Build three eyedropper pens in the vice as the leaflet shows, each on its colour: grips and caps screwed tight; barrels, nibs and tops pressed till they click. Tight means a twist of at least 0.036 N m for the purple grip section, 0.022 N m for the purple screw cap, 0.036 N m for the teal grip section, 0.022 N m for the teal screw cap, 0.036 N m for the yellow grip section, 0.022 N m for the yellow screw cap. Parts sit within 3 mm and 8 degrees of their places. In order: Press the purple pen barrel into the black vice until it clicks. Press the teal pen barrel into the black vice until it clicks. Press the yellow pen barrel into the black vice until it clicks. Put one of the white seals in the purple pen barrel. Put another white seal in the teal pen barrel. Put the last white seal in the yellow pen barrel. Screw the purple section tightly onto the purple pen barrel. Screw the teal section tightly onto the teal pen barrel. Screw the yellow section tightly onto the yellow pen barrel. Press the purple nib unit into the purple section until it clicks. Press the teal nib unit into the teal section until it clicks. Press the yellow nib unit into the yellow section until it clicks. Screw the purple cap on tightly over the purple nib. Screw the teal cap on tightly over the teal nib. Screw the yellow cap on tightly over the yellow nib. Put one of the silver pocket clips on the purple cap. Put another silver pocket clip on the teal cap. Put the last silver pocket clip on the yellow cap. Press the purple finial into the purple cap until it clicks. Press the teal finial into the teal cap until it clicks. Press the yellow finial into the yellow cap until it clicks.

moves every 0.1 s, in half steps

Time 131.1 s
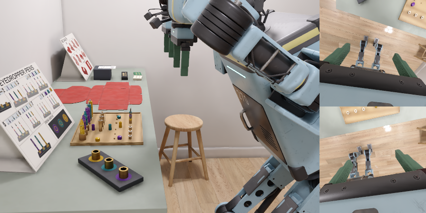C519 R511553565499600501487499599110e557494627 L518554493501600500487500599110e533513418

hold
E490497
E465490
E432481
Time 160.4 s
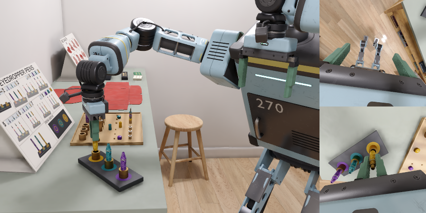C519 R451610488499600501458499591015e486533553 L566554441500600501429500571110e623513390

R500502502
R500504502
R500504502502498502500
R500506502
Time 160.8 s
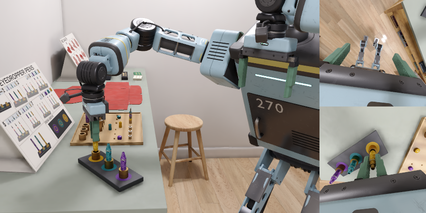C519 R451611488499600501458498591015e486533553 L566554441500600501429500571110e623513390

R500518500500500500500
R498530500
R498528500
R498522500
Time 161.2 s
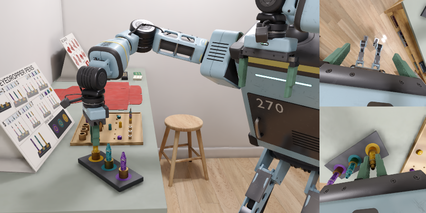C519 R451615488499600501458499591015e485535552 L566554441500600501429500571110e623513390

R498522500
R498524500
R498530502
R498534502
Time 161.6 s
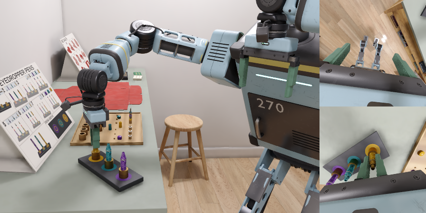C519 R451617488499600501458498591015e485535551 L566554441500600501429500571110e623513390

hold
hold
R498512502
R498504502
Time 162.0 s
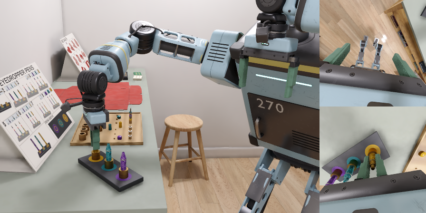C519 R451618488499600501458498591015e485536551 L566554441500600501429500571110e623513390

R498500500
R498496500
hold
hold
R500500500500500500500
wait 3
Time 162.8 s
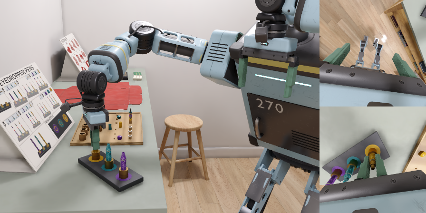C519 R451618488500600501458499591015e485536552 L566554441500600501429500571110e623513390

R500500500500500500511
hold
hold
hold
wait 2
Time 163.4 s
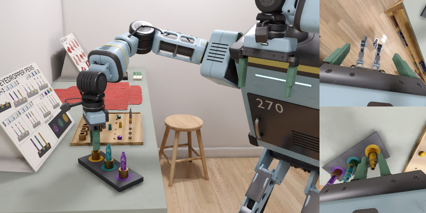C519 R451618488500600501458499591026e485536552 L566554441500600501429500571110e623513390

R500474500500500502500
R500448502
R503432506
R508432517500500500496
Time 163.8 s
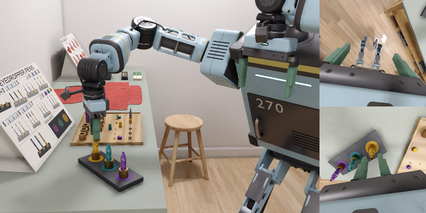C519 R451606489498600501458498591026e486532554 L566554441500600501429500571110e623513390

R526456547
R542488579500502498500
R552514598
R555528604500502500500
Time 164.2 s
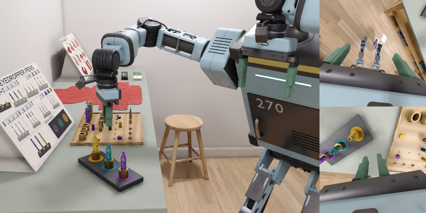C519 R461604507499600501459499591022e491533573 L566554441500600501429500571110e623513390

R557536604
R557540600500502498500
R554548596
R547556585502502500500
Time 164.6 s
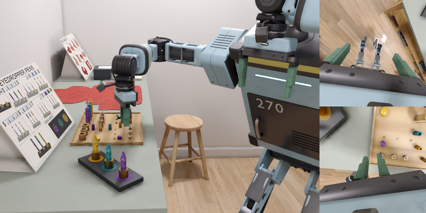C519 R472614528499600500460499592022e502553597 L566554441500600501429500571110e623513390

R531556557502502500500e548576548
R514548529
R503528512
hold
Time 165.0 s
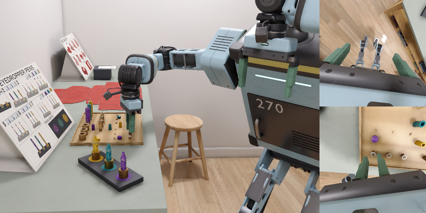C519 R475622534499600501461499592022e509564604 L566554440500600501429500571110e623513390

R500502500
hold
R500500500
hold
R500502500
R498516500
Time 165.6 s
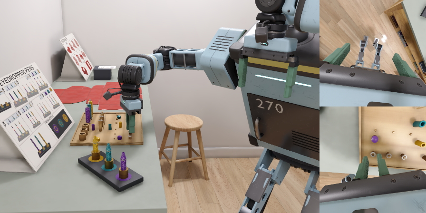C519 R475622534499600501461499592022e509564604 L566554441500600501429500571110e623513390

R496528502
R496524502
R498516500
hold
